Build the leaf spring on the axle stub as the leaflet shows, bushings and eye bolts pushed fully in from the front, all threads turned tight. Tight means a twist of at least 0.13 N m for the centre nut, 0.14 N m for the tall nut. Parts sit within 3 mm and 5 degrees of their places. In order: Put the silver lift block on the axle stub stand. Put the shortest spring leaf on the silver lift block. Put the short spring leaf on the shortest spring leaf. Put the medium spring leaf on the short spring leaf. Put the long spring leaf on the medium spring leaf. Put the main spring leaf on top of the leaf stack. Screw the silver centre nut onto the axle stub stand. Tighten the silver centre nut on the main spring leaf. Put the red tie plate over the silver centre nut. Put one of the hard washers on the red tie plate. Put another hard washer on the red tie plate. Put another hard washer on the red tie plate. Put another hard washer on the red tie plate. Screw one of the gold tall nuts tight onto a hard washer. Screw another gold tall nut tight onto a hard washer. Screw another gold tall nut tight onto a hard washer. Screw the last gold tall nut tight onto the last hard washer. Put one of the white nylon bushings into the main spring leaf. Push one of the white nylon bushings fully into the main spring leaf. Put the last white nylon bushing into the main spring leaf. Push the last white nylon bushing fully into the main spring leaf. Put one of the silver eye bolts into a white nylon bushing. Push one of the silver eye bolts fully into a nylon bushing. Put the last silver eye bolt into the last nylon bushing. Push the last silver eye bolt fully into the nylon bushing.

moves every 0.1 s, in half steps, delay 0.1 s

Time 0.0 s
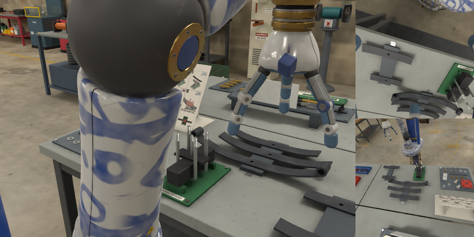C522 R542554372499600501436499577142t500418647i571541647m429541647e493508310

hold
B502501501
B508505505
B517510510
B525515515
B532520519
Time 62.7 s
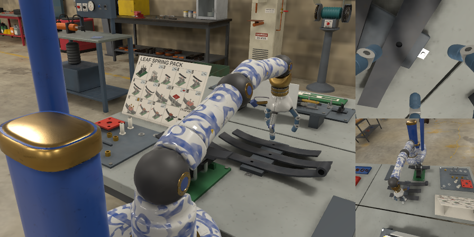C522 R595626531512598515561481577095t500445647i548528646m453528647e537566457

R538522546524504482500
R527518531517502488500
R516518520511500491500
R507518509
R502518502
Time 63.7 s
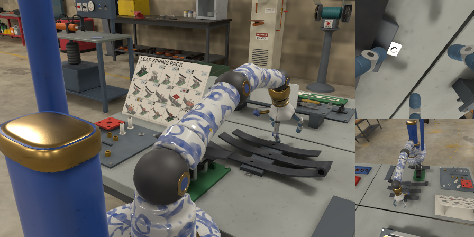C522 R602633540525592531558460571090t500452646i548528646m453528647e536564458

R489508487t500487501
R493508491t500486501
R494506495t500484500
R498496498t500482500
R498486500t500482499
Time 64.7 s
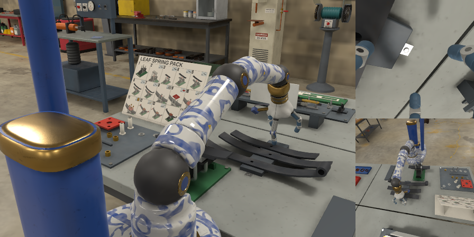C522 R598630535520595525560468573102t500434646i548528646m453528647e534560457

R471494467476500520500t500510501
R475496471480500516500
R480496476485500513500t500503500
hold
R497500494
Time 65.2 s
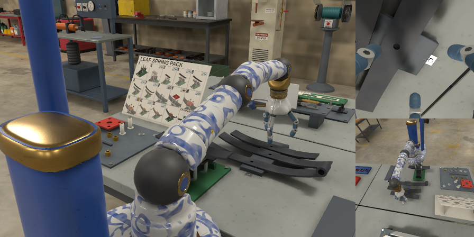C522 R591628527506600507563490577095t500444647i548528646m453528647e538568458

hold
hold
hold
hold
R498520502500502500500
R498538502500506500500
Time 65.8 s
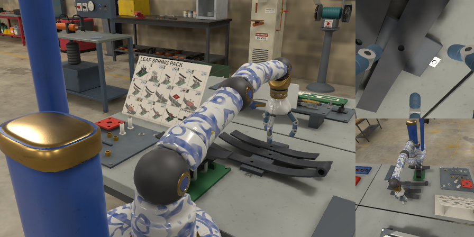C522 R591628526505600506563492577094t500445647i548528646m453528647e538569458

R500540502
R500528500
R500522500500502500500
R500518500
hold
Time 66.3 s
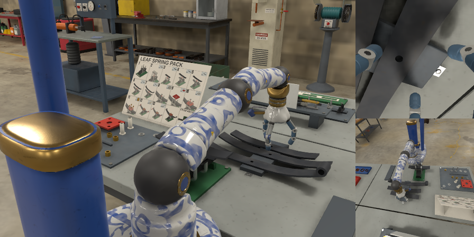C522 R591636526505600506566492575094t500445647i548528646m453528647e538570459

hold
R502508502t500503500i495497500m504497499
hold
Rt500504500i495497500m504497500
Rt500505500i495497500m505497500
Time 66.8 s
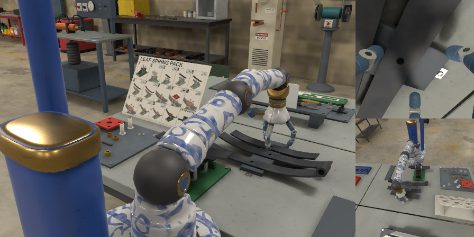C522 R590637526505600505566493575088t500447646i545526646m455526646e538572459

Ri495497500
Rt500506500m504497500
Ri496497500m504497500
Ri496497500m504498500
Ri496498500m504498500
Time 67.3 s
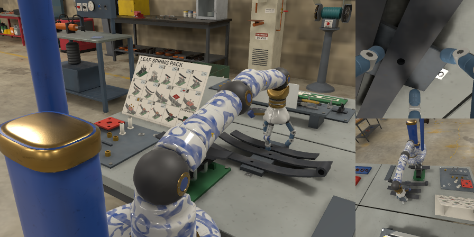C522 R590637526504600505566494575078t500448646i539522646m461522646e538572459

Rt500506500i496498500m504498500
Ri496498500m504498500
Rt500501500i496498500m504498500
Rt500501501i496498500m504498500
Ri496498500m504498500
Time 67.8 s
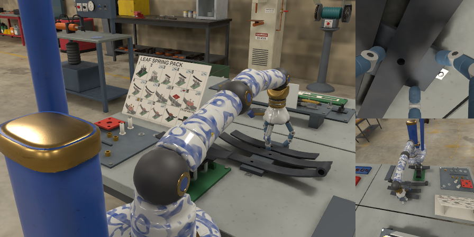C522 R590637526504600505566494575069t500449646i533519646m466519646e538572459

Rt500501501i496498500m504498500
Ri496498500m504498500
Ri496498500m504498500
Ri496498500m504498500
Ri497498500m504498500
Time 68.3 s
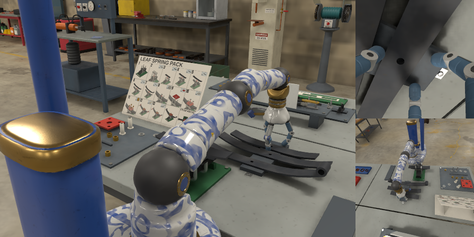C522 R590637526505600505566494575061t500448646i528516646m472516646e538572459

Ri497498500m504498500
Ri497498500m504497500
Ri497498500m504497500
Ri497498500m504497500
Ri497498500m504498500
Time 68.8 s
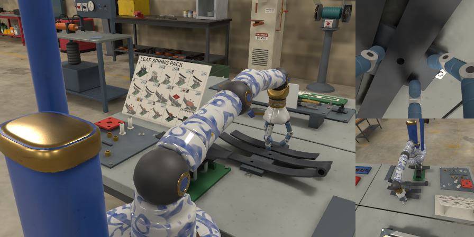C522 R590637526505600505566494575053t500448646i523513646m478513646e538572459

Ri497498500m504498500
Ri497498500m504498500
Ri497498500m504498500
Ri496498500m504498500
Rm504498500
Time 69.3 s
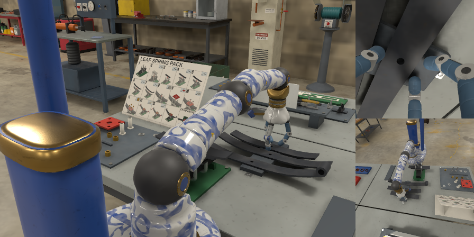C522 R590637526505600505566494575046t500448646i519511646m483510646e538572459

Ri496498500m504497500
Ri496498500m504497500
Ri496498500m504497500
Ri496498500m504498500
Ri496498500m505498500
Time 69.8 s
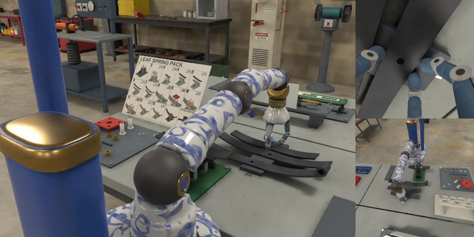C522 R590637526505600505566494575037t500448646i513508646m489506647e538572459

Ri496498500m505497500
Ri496497500m505497500
Ri496497500
Rt500501500i496497500m503497499
Ri495497500
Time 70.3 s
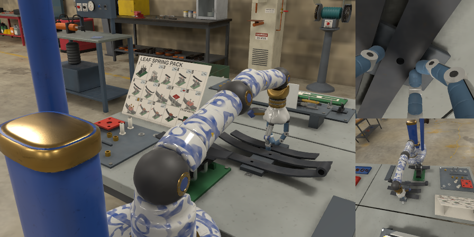C522 R590637526505600505566493575030t500448646i509505647m494504648e538572459

Rt500510499i489494493m512492492
Rt500530494i471483473m532481471
Rt500547484i460477449m543475446
Rt500550480i458476443m544475439
Rt500550479i458475442m545474438
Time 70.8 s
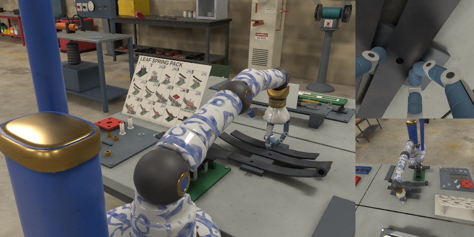C522 R590637526505600505566493575022t500454645i505503646m496503646e538572459

Rt500543482i458476444m544474440
Ri458475443m544474438
hold
R502504504
R502494502
R500476502
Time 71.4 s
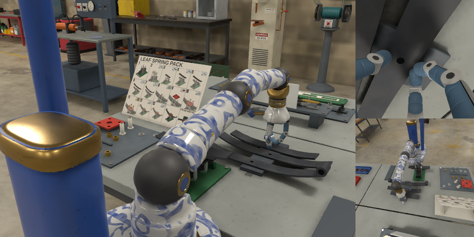C522 R590637526505600504566494575020t500458644i505504646m496504647e538572459

R496454498502498500500
R485428488
R468412477t500543481e461400488
R449410467
R434422457498498502500
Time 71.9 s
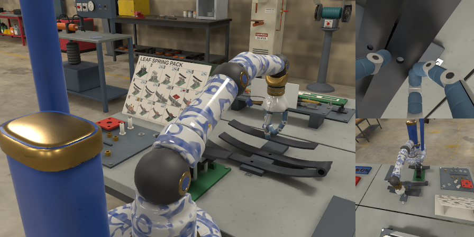C522 R586623523505600506565493575020t500457645i505503646m496503647e534559457

R423438450496498504500
R417450447
R413454449
R413454449496498504500
R415452449
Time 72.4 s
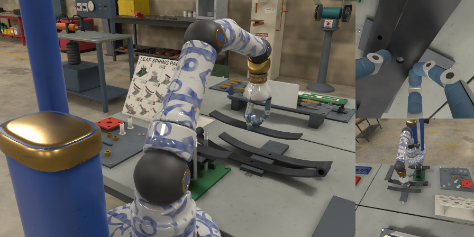C522 R565610510504600505564494576020t500457645i505503646m496503647e516530446

R415454449
R413454449496500504500
R413454449496498504500
R415454449496498504500
R415454449
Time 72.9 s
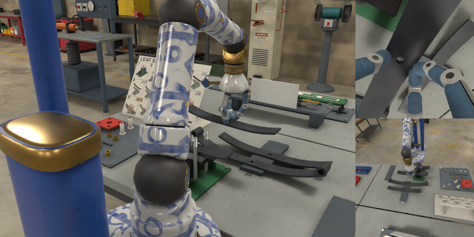C522 R542599497503600504563496578020t500457645i505503646m496503647e503515429

R415454451496500504500
R413454451496498504500
R415464451494498503500
R418484453
R439510466496500504500
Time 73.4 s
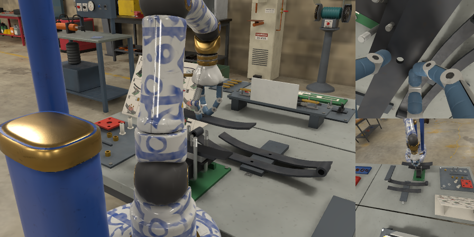C522 R520590483501600502562498579020t500457645i505503646m496503647e495507410

R468532483
R490534495
R498516500
hold
R500494498
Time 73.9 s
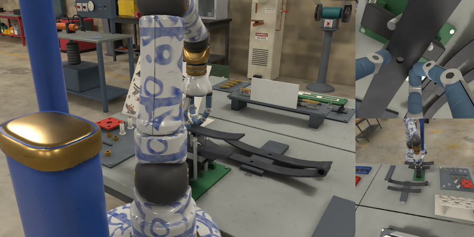C522 R513596480500600500562500579020t500457645i505503646m496503647e494506406

hold
R500500500498498500500
R502506500496498498500
R502510500496500498500
R500510500
R498506500
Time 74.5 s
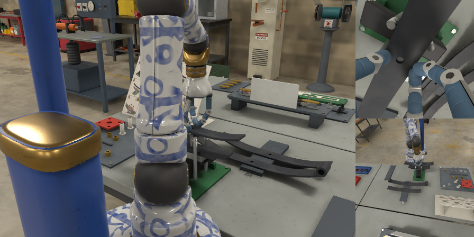C522 R514598480502600499561500579020t500457645i505503646m496503647e494506408

hold
hold
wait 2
R500504498
R500510498
R500512500
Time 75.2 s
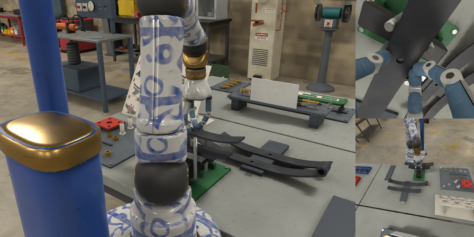C522 R513600480502600499561500579020t500457645i505503646m496503647e494506409

R500508500
hold
hold
hold
hold
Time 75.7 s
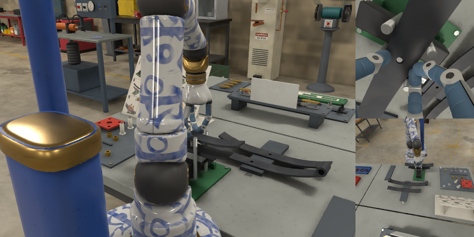C522 R513603480502600499561500579020t500457645i505503646m496503647e494507410

hold
hold
R498496498
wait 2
R500494500
R500496500498500502500
R502502500493500505500
R502510502489502509500
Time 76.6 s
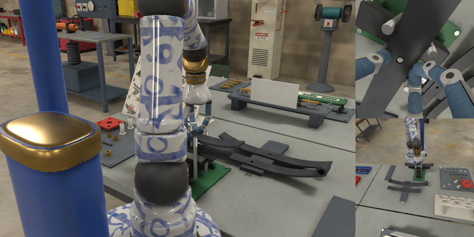C522 R513603480502600499561500579020t500457645i505503646m496503647e494507410

R502516502489502509500
R502518500491502505500
R500520500
R500520498500500500500
R498514498506500497500
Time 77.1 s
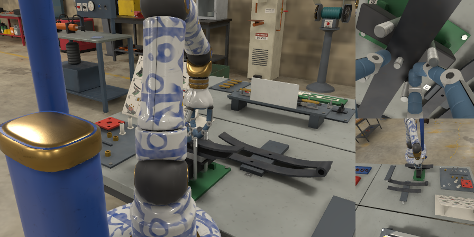C522 R514608480497600491562509578020t500457645i505503646m496503647e495509417

R496506496511500493500
hold
R498498498
hold
hold
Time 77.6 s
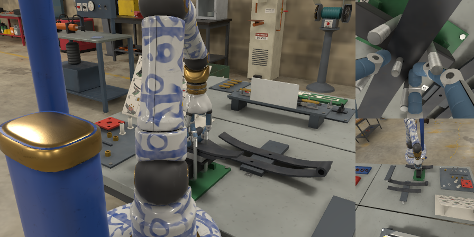C522 R513611480500600497562502578020t500457645i505503646m496503647e494508415

R500500498500500500500t500542482i459476445m544474440
R500498498t500532490i471482468m532481465
R500496498t500508500i500500494m504497491
Rt500490502i538521502m468518501
Rt500487502i545526501m453526500
R500492498t500485501i548527499m448528499
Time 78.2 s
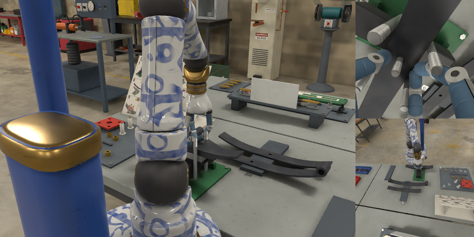C522 R514611480500600497562502578027t500457646i510507644m493506644e494508414

R500476498t500494500i529516496m460521493
R500456500i507503499m488506498
R498446500t500501500i496497502m504498502
R504446502i493496502m511494503
R523452508500500498500i495497501
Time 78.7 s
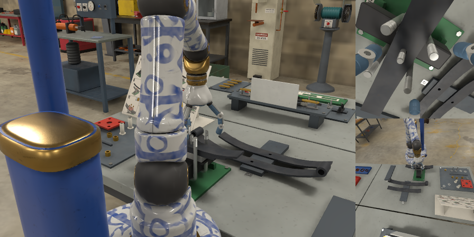C522 R513603479500600497562502578105t500444647i553530645m444532644e494507411

R546464519502500498500
R569488529m502499501
R589508537502498498500
R598520542e519522566
R598522542504500498500
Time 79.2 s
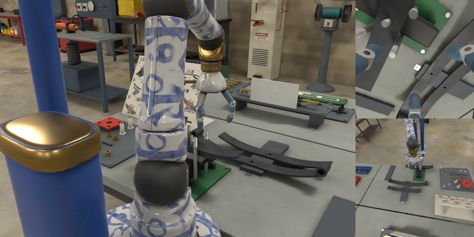C522 R527596485501600498562501579095t500445647i548528646m452528647e497509416

R596520542504500498500
R598520540504500496500
R598522540504498496500
R598522540
R598522540504500496500
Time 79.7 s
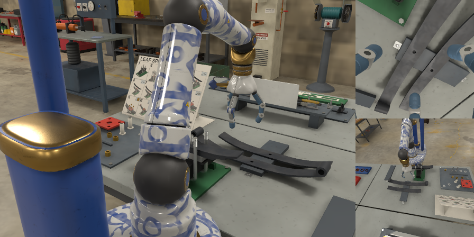C522 R552601497502600501561498579094t500445647i548527646m452528647e506517433

R598522542504500496500
R596526542504498496500
R590536539504498498500
R573558532506498499500
R554574524506500497500
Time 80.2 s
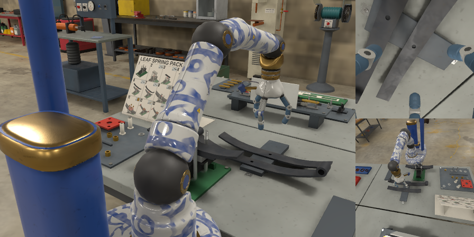C522 R578608507503600503561496579094t500445647i548527646m452528647e523534446

R529574513504500496500
R512560505
R502534502
R500512500
hold
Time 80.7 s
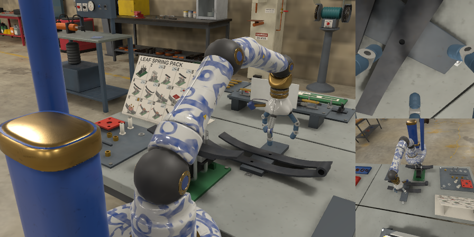C522 R586623511504600505560493579094t500445647i548527646m452528647e529543450

hold
R498520500
R496542500500502500500
R494552499500504500500
R494548499502504500500
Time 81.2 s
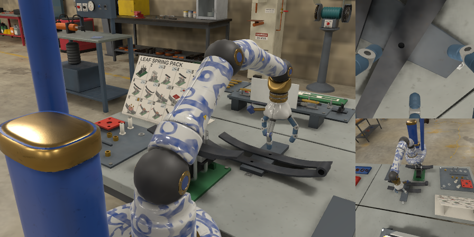C522 R585628511504600505561493579094t500445647i548527646m452528647e529544451

R496536500
R500524500
R500518500
R498516498
hold
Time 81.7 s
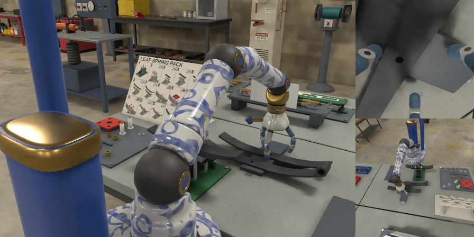C522 R585637511504600506562492578094t500445647i548527646m452528647e530546453

R500510500t500501500i497499500m502499500
Rt500502500i495498500m504498500
Rt500503500i495497500
Rt500505500i496497500m504498499
R502508502t500505501i496497500m504498500
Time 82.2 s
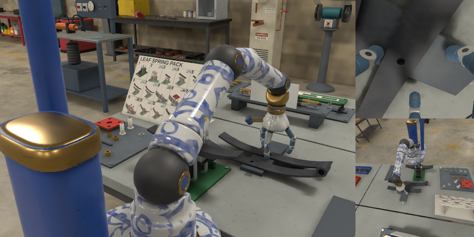C522 R584637510504600505562494578088t500447646i544526646m455526647e530547453

Rt500506501i496497500m504497500
Ri496498500m504497500
Ri496498500m504497500
Ri496498500m504498500
Ri496498500m504498500
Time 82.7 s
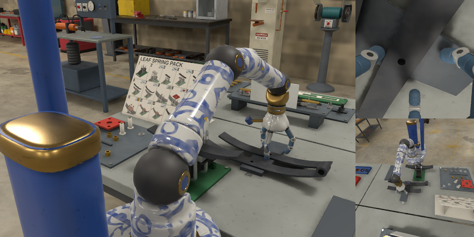C522 R584637510503600505562494578079t500448647i539522646m461522646e530547453

Ri496498500m504498500
Rt500501500i496498500m504498500
Ri496498500m504498500
Ri496498500m504498500
Rt500501500i496497500m504497500
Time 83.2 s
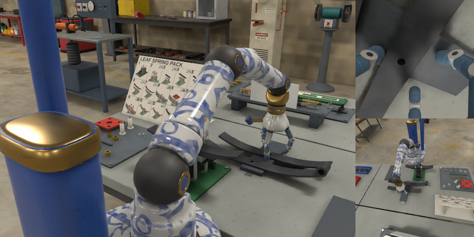C522 R584637510503600505562494578071t500447646i533519647m466520647e530547453

Ri496497500m504497500
Ri496497500m504497500
Ri496498500m504498500
Ri496498500m505498500
Ri496498500m505498500
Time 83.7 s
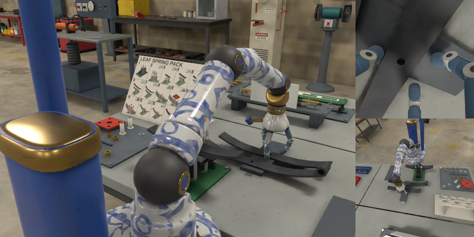C522 R584637510503600505562494578062t500447646i528516647m472516647e530547453

Ri496498500m504498500
Ri496498500m504497500
Ri496498500m504497500
Ri496498500m504497500
Ri496498500m504498500
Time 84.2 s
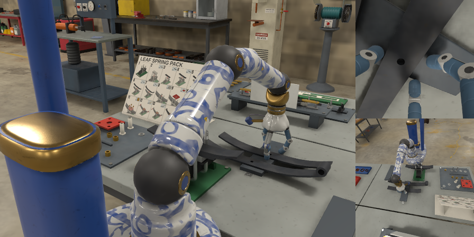C522 R584637510503600505562494578053t500447646i522513647m478513647e530547453

Ri496498500m505498500
Ri496498500m505498500
Ri496497500m505497500
Ri496497500m504497500
Ri496497500m505497500
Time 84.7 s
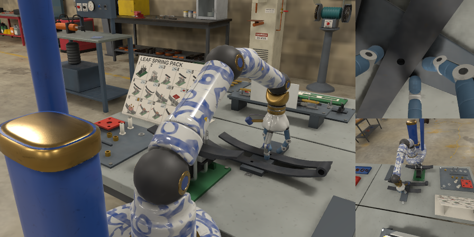C522 R584637510503600505562494578044t500447646i516510647m484509647e530547453

Ri495498500m505497500
Ri495498500m505497500
Ri495498500m505497500
Ri495497500m505497500
Ri495497500m506496499
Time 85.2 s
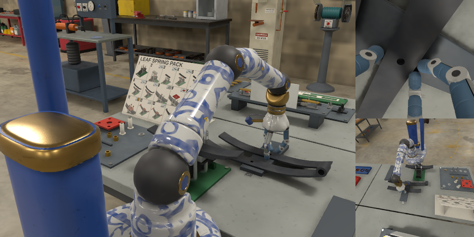C522 R584637510503600505562494578035t500447646i510506647m491506647e530547453

Ri495496500
Rt500511500i489493493m512492492
Rt500532494i470482473m531481472
Rt500549484i459476448m542475447
Rt500551480i458476442m543475441
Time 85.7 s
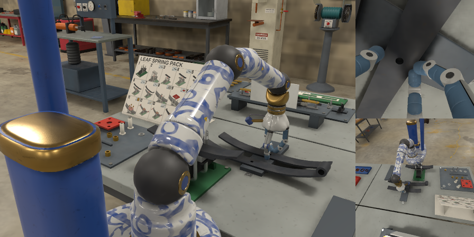C522 R584637510504600505562494578026t500449646i505503646m495503646e530547453

Rt500550479i457475442m543475440
Rt500543482i458476444m543475442
Ri458475442m543475440
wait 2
R502500502
R502486502
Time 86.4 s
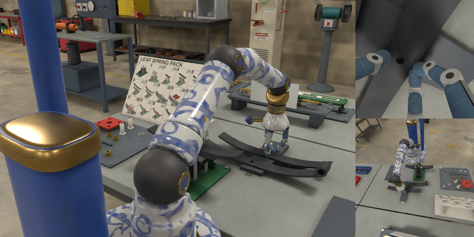C522 R584637510503600505562494578020t500457644i505503646m496503646e530547453

R498464500
R492440497502500498500e479470492
R477418490e469456485
R459404484498500500500
R438410474496500502500t500543481
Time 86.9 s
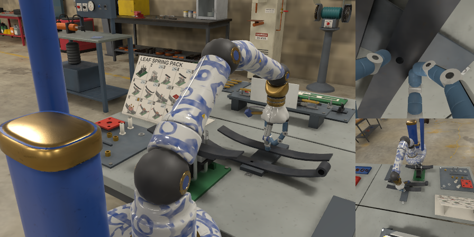C522 R582628510504600506562493578020t500457645i505503646m496503646e526541451

R423426466
R413440463
R412444461498500504500
R410448461496500504500
R410450461496500504500
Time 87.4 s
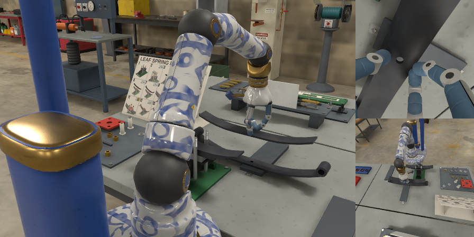C522 R563610501504600505562494578020t500457645i505503646m496503646e512523439

R408448460496500504500
R408446460
R410448461496500504500
R408450460
R408448460496500504500
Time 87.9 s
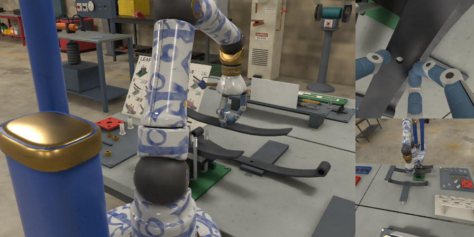C522 R539598491503600503562496578020t500457645i505503646m496503646e499511422

R410452461496500504500
R413468463496500504500
R421490466496498504500
R448518479496498504500
R477536492
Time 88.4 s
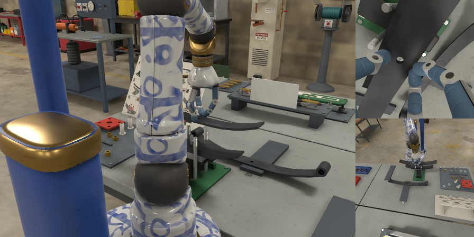C522 R516591481501600502561498579020t500457645i505503646m496503646e494506406

R496528500
hold
hold
hold
R500500498
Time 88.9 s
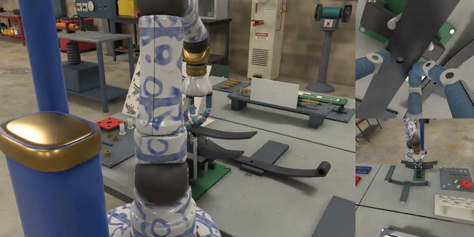C522 R513597480501600501561499579020t500457645i505503646m496503646e494506407

R500508498
R500510498
R500506500
R500500500
hold
